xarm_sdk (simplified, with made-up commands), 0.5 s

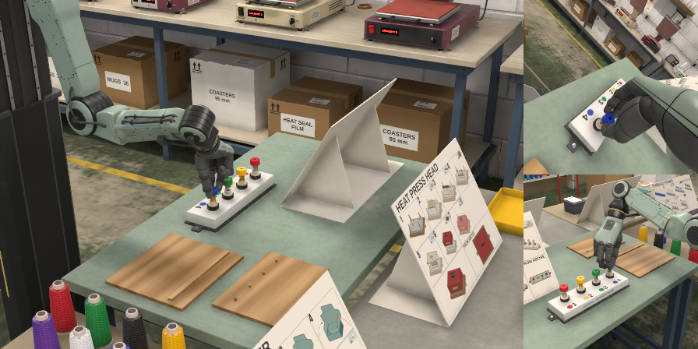R 466 126 98, 0 0 -100, -32 95 0, 22, tips 19 36 149, 31 77 150, 8 77 150, -14 48 79. Base. Camera 1587 -1248 988, -52 74 -43, 82 57 -2
arm.set_servo_cartesian([466.4, 126.0, 98.0, 179.9, 0.1, -161.4])
arm.set_gripper_position(162)
arm.move_thumb(19.1, 35.9, 148.6)
arm.move_index(30.8, 77.0, 150.4)
arm.move_middle(8.3, 77.0, 150.2)
arm.move_ring(-13.7, 48.0, 79.2)
base.move(0.0, 0.0, 0.0)

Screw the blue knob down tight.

arm.set_servo_cartesian([466.7, 125.4, 97.8, 179.9, 0.1, -176.2])
arm.set_gripper_position(39)
arm.move_thumb(20.2, 42.7, 146.6)
arm.move_index(29.9, 70.6, 148.3)
arm.move_middle(8.3, 71.9, 148.1)
arm.move_ring(-13.7, 48.0, 75.2)
base.move(0.1, -0.1, 0.0)
